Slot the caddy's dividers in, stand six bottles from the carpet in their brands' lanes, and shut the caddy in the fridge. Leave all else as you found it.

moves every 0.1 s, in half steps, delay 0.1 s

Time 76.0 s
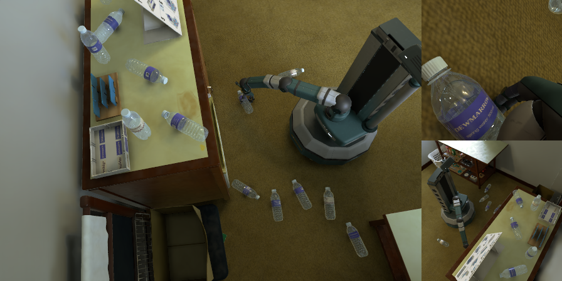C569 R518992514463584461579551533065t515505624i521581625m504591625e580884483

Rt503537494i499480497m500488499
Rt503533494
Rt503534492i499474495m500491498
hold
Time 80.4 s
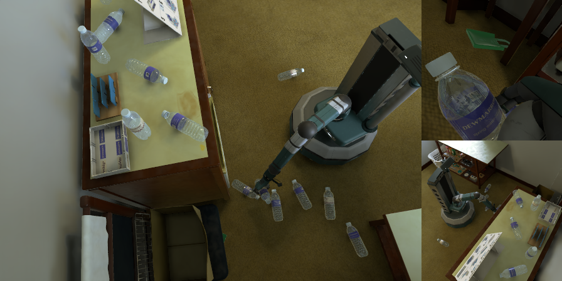C569 R541969327514597480409504459055t514512624i521581625m504583625e595843384

R581480403499454527500
R583482404499454527500
R583486404497456527500t505532493m501492500
R583490404497458527500
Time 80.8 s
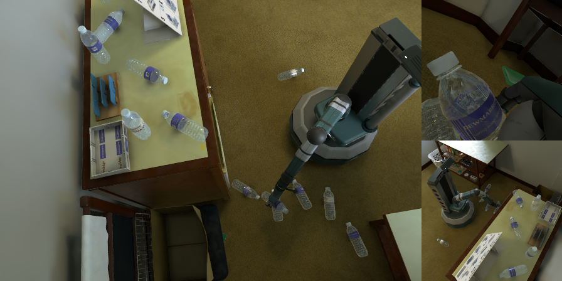C569 R558966306500598482429487431055t514512624i521581625m504583625e605844374

R585494406498460525500
R584500408496464524500
R585508411495466521500
R584518412495468520500
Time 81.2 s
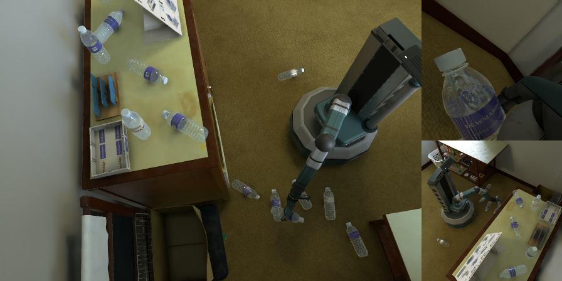C569 R575966286487597478456475414055t516512624i521581625m504582626e615850366

R583526416494470519500
R580536419494472519500
R570546431492476516500
R554556446493482515500t501533493m500493498
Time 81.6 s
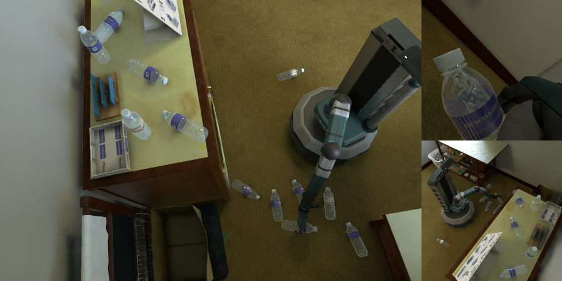C569 R592973268479593471480467408055t516512625i521581625m504582626e624863359

R537562466495488509500
R518562483496494505500
R506554496
R500542500
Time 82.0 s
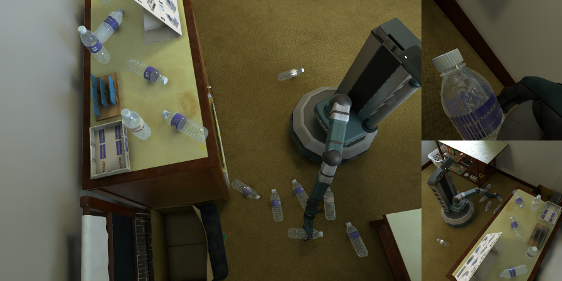C569 R599987262475591467490464407055t516512625i521581625m504582626e627879357

R500528500
R499516502
R499506502
hold
